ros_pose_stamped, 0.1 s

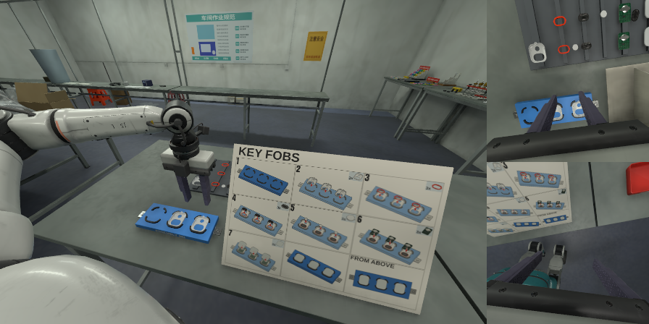R 300 -200 1072, 0 0 -100, 0 -100 0, 128. L 368 353 884, 0 -1 -100, 32 -95 1, 54. Base. Camera 145 47 1263, 70 44 -57, 53 -85 0
right_pose: {position: {x: 0.3002, y: -0.2001, z: 1.0722}, orientation: {x: -1.000, y: 0.000, z: 0.000, w: 0.001}}
right_gripper: {position: 0.1280}
left_pose: {position: {x: 0.3680, y: 0.3532, z: 0.8836}, orientation: {x: 0.986, y: 0.165, z: -0.002, w: 0.003}}
left_gripper: {position: 0.0544}
base: {forward: 0.0000, left: 0.0000, turn_left: 0.000}

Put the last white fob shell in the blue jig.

right_pose: {position: {x: 0.3003, y: -0.2001, z: 1.0722}, orientation: {x: -1.000, y: 0.000, z: 0.000, w: 0.000}}
left_pose: {position: {x: 0.4080, y: 0.3959, z: 0.8839}, orientation: {x: 0.986, y: 0.164, z: 0.000, w: 0.001}}
